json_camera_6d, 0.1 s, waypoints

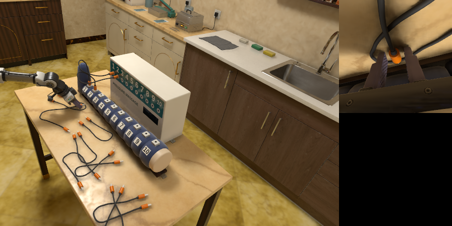R -525 -48 1415, 34 53 77, -54 -56 63, 28. Base. Camera 1687, 13 -79 -59
{"arm": {"position": [-0.525, -0.048, 1.415], "rotation": [-0.770, 0.631, -0.098, -0.541, -0.562, 0.626], "gripper": 0.028}, "base": [0.000, 0.000, 0.000]}

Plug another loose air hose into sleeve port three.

{"arm": {"position": [-0.526, -0.048, 1.415], "rotation": [-0.770, 0.630, -0.100, -0.541, -0.562, 0.626], "gripper": 0.000}, "base": [0.000, 0.000, 0.000]}
